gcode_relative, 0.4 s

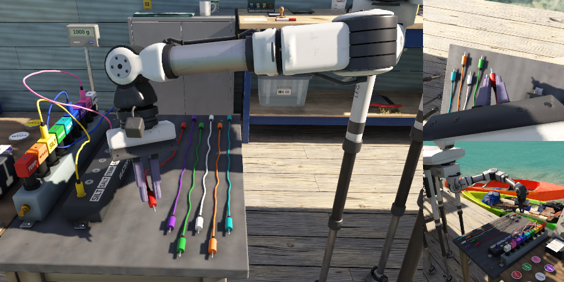R 811 160 101, -2 28 -96, 100 6 0, 12. Base. Camera 862 699 479, -26 -85 -46, -95 30 -1

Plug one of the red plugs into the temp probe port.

G91 G1 X8.9 Y-12.6 Z44.8 A-14.8 B-1.3 C17.2 S0.0
